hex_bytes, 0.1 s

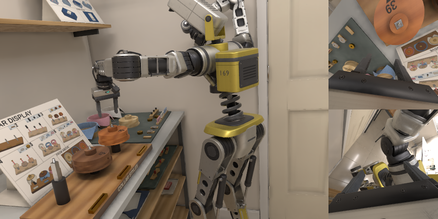R 267 75 1396, 65 64 -40, 29 -70 -65, 110. L -286 282 1115, -10 98 19, -87 0 -49, 64. Base. Camera 467, -3 26 97, 99 11 0

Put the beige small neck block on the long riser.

8008008008008008000007127568677FB8267E76AB800800800
